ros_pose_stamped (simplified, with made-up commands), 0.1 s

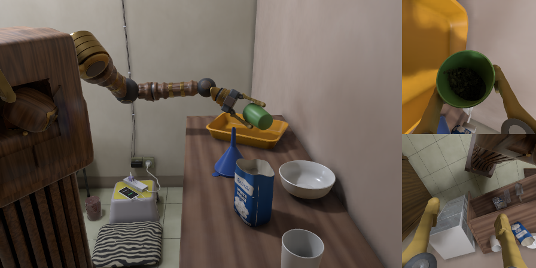R 295 -141 380, 0 0 -100, 0 100 0, 100. L 339 708 102, 89 22 -40, 28 42 87, 75. Camera 843 -301 539, -54 73 -42, 80 60 0
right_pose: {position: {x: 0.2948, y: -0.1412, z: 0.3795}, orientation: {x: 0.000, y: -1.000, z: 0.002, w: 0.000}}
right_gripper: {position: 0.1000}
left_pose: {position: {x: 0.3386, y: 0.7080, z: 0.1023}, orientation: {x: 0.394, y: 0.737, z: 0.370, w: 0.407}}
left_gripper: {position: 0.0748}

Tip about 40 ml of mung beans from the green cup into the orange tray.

right_pose: {position: {x: 0.2947, y: -0.1415, z: 0.3795}, orientation: {x: 0.000, y: -1.000, z: 0.002, w: 0.000}}
left_pose: {position: {x: 0.3385, y: 0.7078, z: 0.1025}, orientation: {x: 0.394, y: 0.736, z: 0.370, w: 0.407}}
left_gripper: {position: 0.0699}
